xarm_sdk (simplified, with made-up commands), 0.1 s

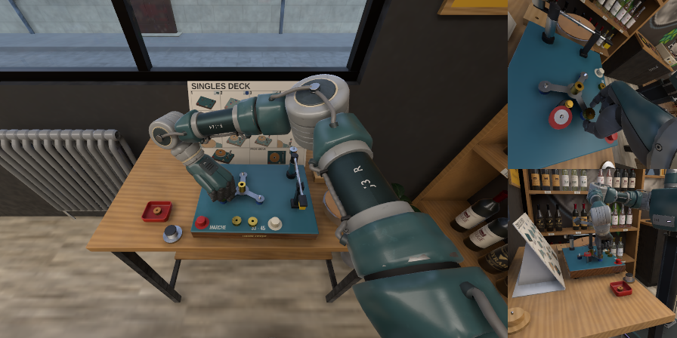R 493 -27 882, 0 0 -100, -70 -72 0, 17, tips 14 25 124, 15 70 126, 7 43 68, -10 41 60, -22 41 54. Base. Camera 133 -23 1343, 68 -18 -71, -26 -97 0
arm.set_servo_cartesian([493.5, -26.7, 881.6, 179.9, -0.2, -44.2])
arm.set_gripper_position(147)
arm.move_thumb(14.1, 24.6, 124.1)
arm.move_index(14.8, 69.6, 125.6)
arm.move_middle(6.9, 42.9, 67.9)
arm.move_ring(-9.7, 41.1, 59.6)
arm.move_little(-21.9, 40.9, 53.7)
base.move(0.0, 0.0, 0.0)

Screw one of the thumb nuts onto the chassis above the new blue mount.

arm.set_servo_cartesian([492.7, -26.8, 882.2, 179.7, -0.2, -18.2])
arm.set_gripper_position(154)
arm.move_thumb(14.2, 24.5, 124.1)
arm.move_middle(6.3, 42.8, 71.5)
arm.move_ring(-9.6, 40.7, 63.9)
arm.move_little(-21.4, 39.8, 56.9)
base.move(0.0, 0.1, 0.0)
